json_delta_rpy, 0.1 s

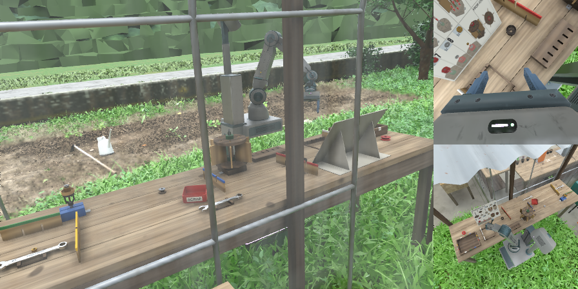R 179 -378 1040, -36 -35 -86, -70 71 0, 80. Base. Camera -1216 -1807 1464, 44 85 -29, 87 -48 -9

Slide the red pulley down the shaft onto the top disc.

{"base": {"forward": 21.7, "left": 0.1, "turn_left": 0.6}}
